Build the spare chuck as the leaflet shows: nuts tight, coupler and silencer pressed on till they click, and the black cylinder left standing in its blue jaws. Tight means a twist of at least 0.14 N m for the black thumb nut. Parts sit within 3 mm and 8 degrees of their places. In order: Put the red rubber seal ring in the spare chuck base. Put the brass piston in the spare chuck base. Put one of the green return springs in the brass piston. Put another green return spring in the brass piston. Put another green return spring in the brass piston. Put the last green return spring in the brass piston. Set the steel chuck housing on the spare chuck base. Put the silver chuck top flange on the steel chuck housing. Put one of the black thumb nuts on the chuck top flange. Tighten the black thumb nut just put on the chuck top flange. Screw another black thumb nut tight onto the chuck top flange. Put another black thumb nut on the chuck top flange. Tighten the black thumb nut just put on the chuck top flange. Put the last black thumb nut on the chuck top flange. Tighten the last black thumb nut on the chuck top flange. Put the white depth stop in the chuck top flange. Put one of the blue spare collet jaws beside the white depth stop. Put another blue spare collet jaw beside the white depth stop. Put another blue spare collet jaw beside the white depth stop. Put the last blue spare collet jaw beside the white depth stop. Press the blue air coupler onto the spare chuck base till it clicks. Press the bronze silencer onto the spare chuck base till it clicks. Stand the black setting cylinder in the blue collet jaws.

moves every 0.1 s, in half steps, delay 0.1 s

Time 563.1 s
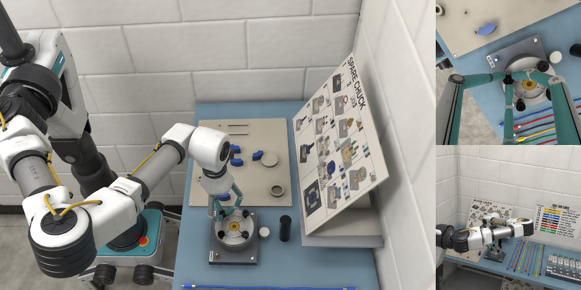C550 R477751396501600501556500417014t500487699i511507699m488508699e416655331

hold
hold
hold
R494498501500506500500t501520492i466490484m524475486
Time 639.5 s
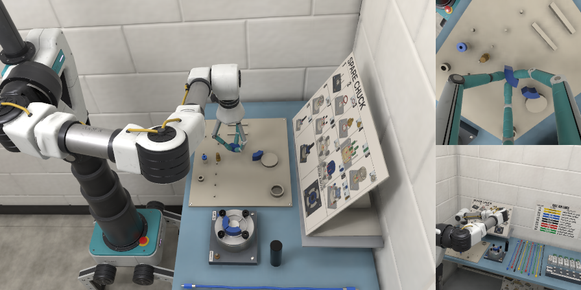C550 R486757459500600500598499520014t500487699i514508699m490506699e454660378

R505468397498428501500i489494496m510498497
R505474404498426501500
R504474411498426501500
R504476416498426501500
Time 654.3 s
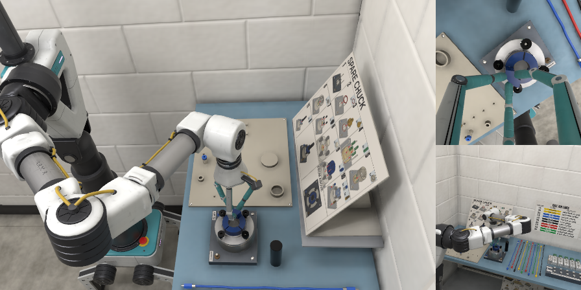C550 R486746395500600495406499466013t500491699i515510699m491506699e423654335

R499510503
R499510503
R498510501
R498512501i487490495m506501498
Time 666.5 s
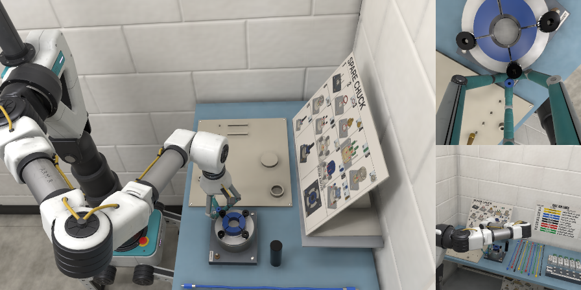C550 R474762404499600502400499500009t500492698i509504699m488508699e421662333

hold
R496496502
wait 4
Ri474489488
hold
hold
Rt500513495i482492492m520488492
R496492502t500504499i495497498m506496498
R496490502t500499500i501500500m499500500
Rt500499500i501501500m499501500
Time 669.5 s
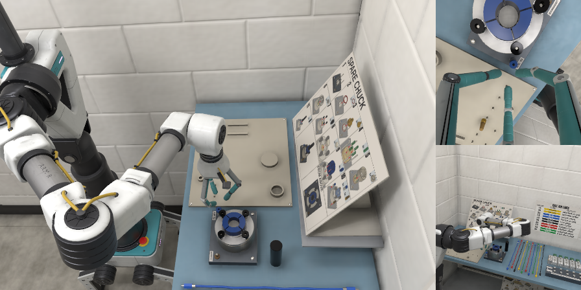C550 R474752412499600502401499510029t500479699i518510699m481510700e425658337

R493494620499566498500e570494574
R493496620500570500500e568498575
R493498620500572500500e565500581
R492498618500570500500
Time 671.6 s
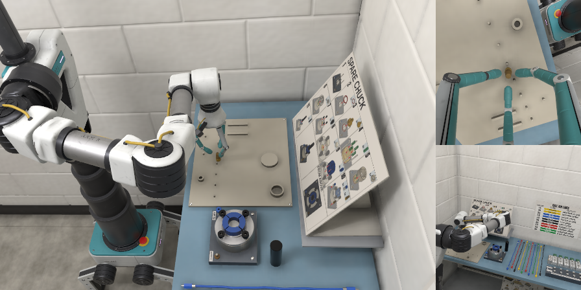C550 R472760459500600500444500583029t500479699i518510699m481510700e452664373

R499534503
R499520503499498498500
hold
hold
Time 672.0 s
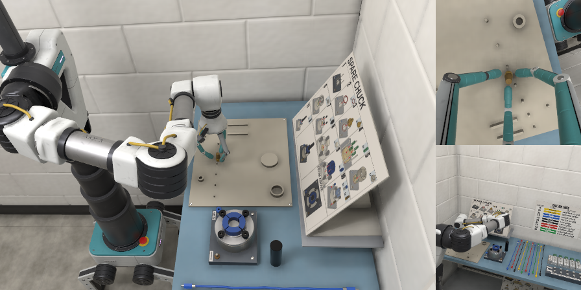C550 R472766460500600500444500583029t500479699i518510699m481510700e453667374

hold
Rt500503500i498499500m503499500
Rt500505500i496498500m505498500
Rt500505500i496498500
Rt500505500i496498500m504497500
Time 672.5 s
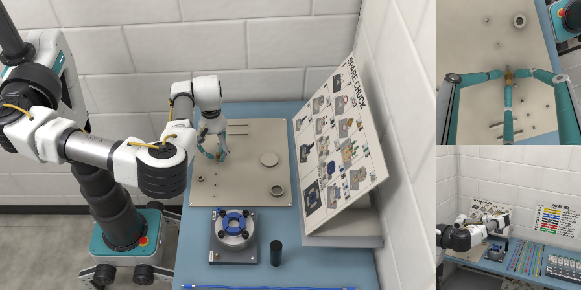C550 R472766460500600500444500583024t500482699i516509699m484509700e453667374

Rt500505500i496498500m504497500
Rt500505500i496498500m504497500
Rt500505500i496498500m505498500
Rt500501500i500499500m501500500
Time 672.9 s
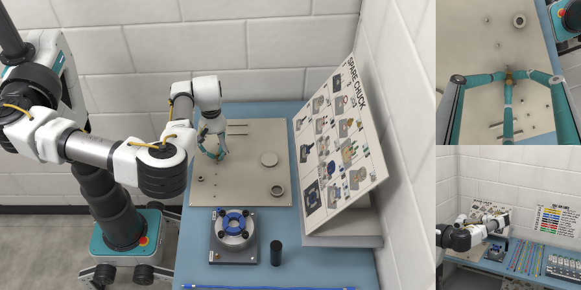C550 R472766460500600500444500583012t500489700i512507699m489506700e453667374

Rt500504498i494496497m506497497
Rt500509496i488493495m512493495
R496496502t500513495i484491493m516491493
R498484501
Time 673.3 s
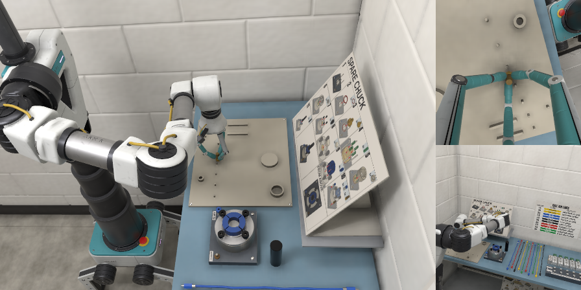C550 R472766460500600500444500583009t500490699i511506699m490506699e453667374

R497464499t500511496
R497438495500498500500
R499414489500496500500
R498392480500490500500
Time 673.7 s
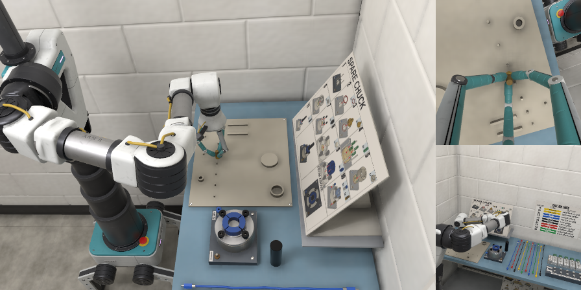C550 R472761459500600500444500583008t500491699i510506699m491505699e452664373

R498378471500486500500e476428461
R498372462498482501500e471426454
R496372455498478501500e464426451
R498384437498476501500
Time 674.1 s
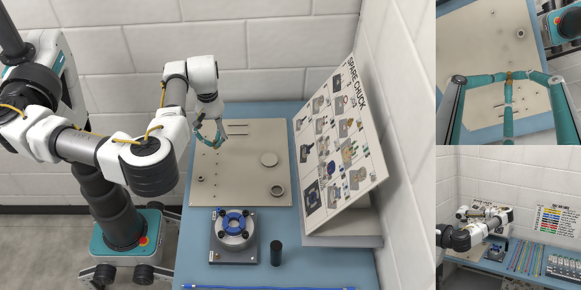C550 R472742455501600500438500578008t500491699i510506699m491505699e449653367

R498400417498474501500
R499428394498474501500
R498452380498472501500
R497476369498472501500e419508401
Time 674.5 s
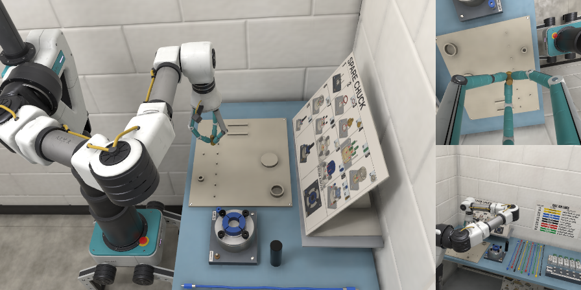C550 R472725442501600500427500569008t500491699i510506699m491505699e440645356

R498488367498472501500e413514404
R498496367498470501500e409518408
R498498367498470501500e410524419
R498500367498470501500e406524424
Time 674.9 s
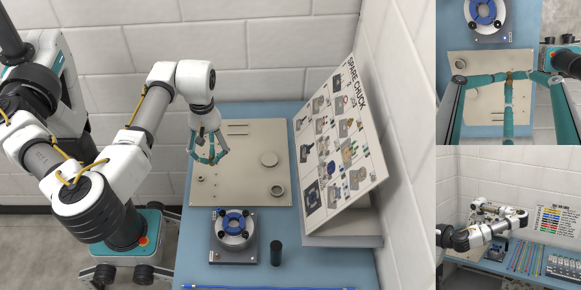C550 R472722419500600500417500555008t500491699i510506699m491505699e426647339

R499502368498472501500
R500514370500472500500
R500530375497474499500
R500556386497474499500
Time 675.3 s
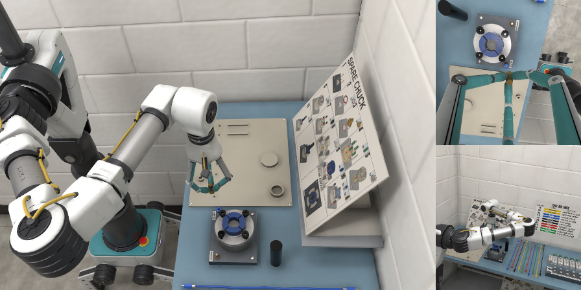C550 R472723396500600501408500540008t500491699i510506699m491505699e411651328

R498580403497476499500
R498602426500478500500e453542476
R499614444500480500500e466534484
R499612460499482498500
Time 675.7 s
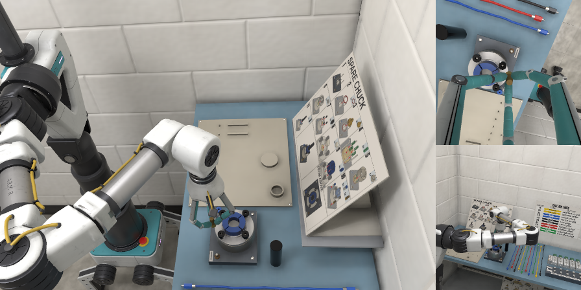C550 R472735378500600501404500527008t500491699i510506699m491505699e400658322

R498600471499486498500
R498578483
R498556492
R499530498
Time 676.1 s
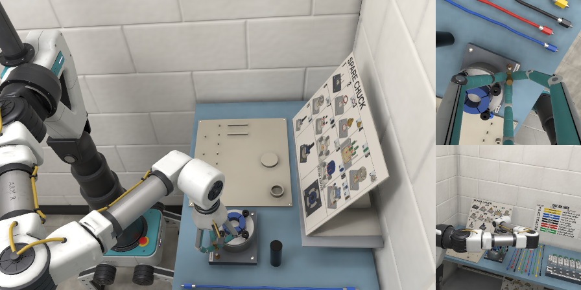C550 R472753372500600501402500518008t500491699i510506699m491505699e398663321

hold
hold
hold
hold
R497498504501500502500
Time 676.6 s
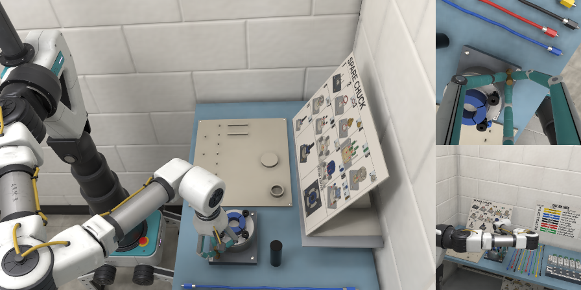C550 R473757371500600501402500518008t500491699i510506699m491505699e398664321

R497500504502500504500
R497502504
R497506504
R496508502
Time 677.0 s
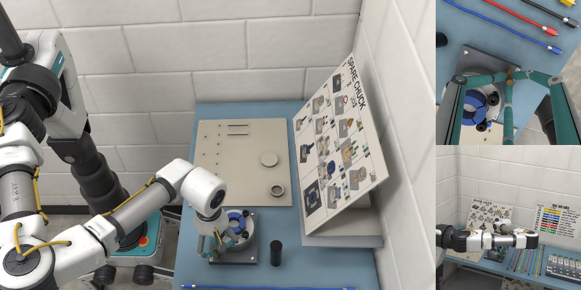C550 R472758372499600501402498518008t500491699i510506699m491505699e399665321

R496510502
R498510501
R499510503
R499510503
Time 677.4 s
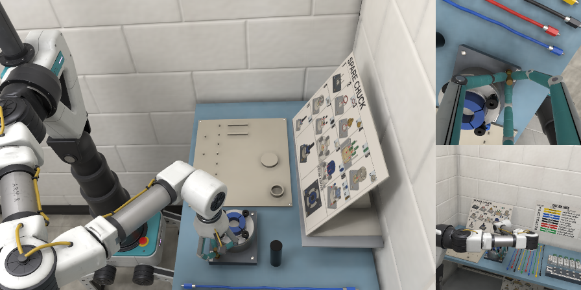C550 R472760372499600501402498518008t500491699i510506699m491505699e399665321

R497510504
hold
hold
R498500501
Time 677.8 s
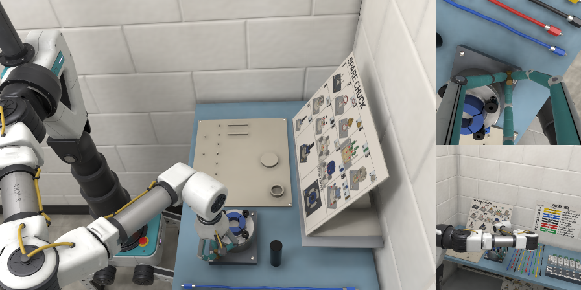C550 R472762372499600501402498518008t500491699i510506699m491505699e399666321

hold
hold
R499504503t500516494i477487489m523487489
R499508503t500519493i473485487m526485487
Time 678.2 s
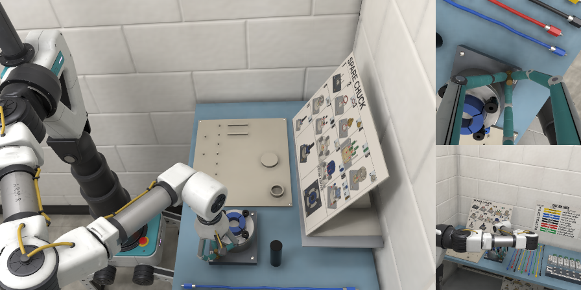C550 R472762372499600501402498518008t500491699i510506699m491505699e399666321

R498512501i473484487m527485487
R498514501
R496518502
R496520502
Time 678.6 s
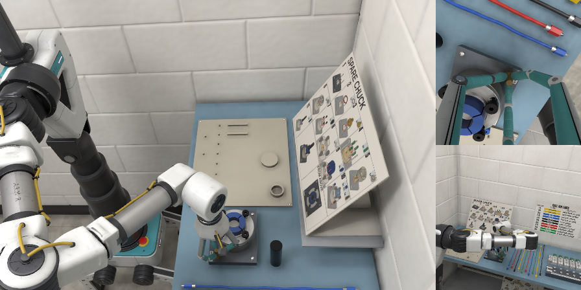C550 R472762372499600501402499518007t500492698i510506698m491505699e400666321

R496520502t500520491i474484487m526485487
R498520501501500502500
hold
hold
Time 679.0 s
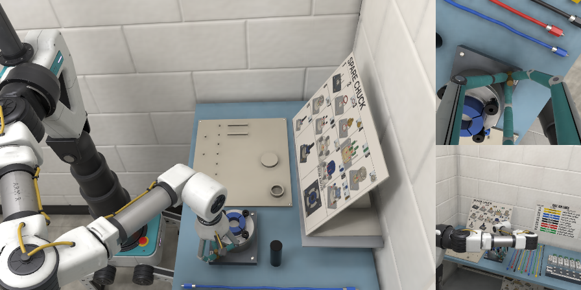C550 R473763372499600501402499518007t500493697i510507698m491505698e400666321

R496512502
R496506502
R496502502
R496498502
R495494503
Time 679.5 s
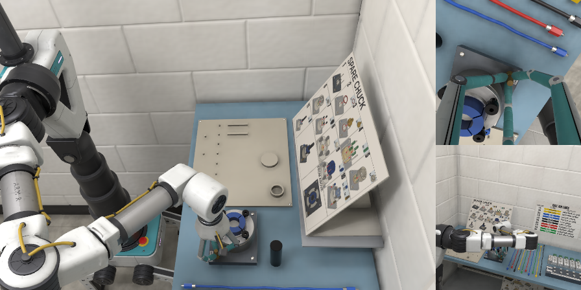C550 R473762372498600502402498518007t500493697i510507698m491505698e400666321

R495492503
R496492502
hold
hold
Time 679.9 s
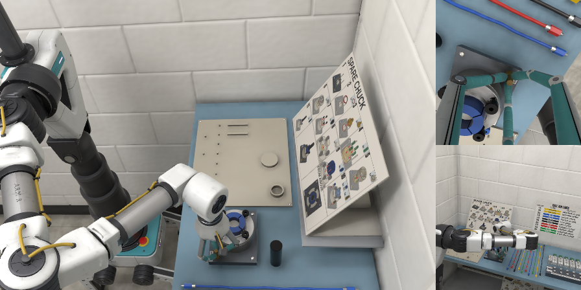C550 R472762372498600502402498518007t500492698i510506698m491504698e400666321

Rt500510497i487492495m514493495
R497492504t500499500i500500501m501500500
Ri501500500m499500500
Rt500499499i501501499m499500499
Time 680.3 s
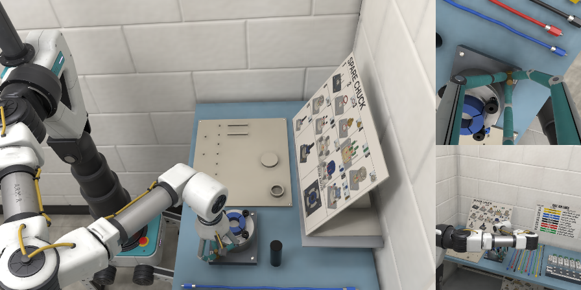C550 R472762372498600502402498518010t500490698i512507699m490505699e399666321

Rt500499499i501501499m499501499
Rt500498500i502501500m498501500
Rt500490501i507504500m492505500
Rt500484502i513507501m487508501
Rt500484501i512506501m487508501
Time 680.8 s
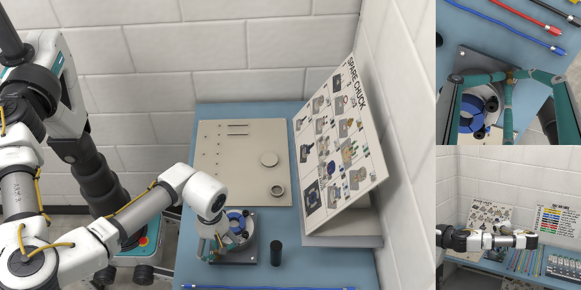C550 R472761372498600502402498518019t500486698i515509698m486507699e399666321

Rt500491501i507503501
Ri502501500
Rt500499500
hold
hold
